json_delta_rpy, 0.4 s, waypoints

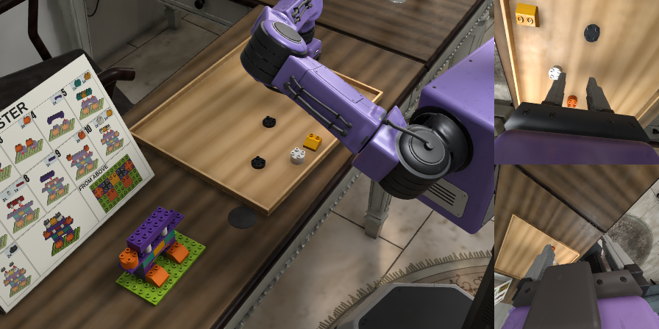R 594 -303 301, 0 0 -100, -52 -85 0, 94. L 518 34 82, -1 1 -100, 98 20 -1, 41. Camera -311 977 1069, 51 -49 -71, -69 -73 0

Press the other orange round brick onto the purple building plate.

{"right": {"position": {"x": 0.0, "y": 0.2, "z": 0.2}, "rotation": {"roll": 0.1, "pitch": 0.1, "yaw": -0.1}}, "left": {"position": {"x": 24.2, "y": -98.4, "z": -26.2}, "rotation": {"roll": -0.7, "pitch": -0.8, "yaw": -0.3}}}
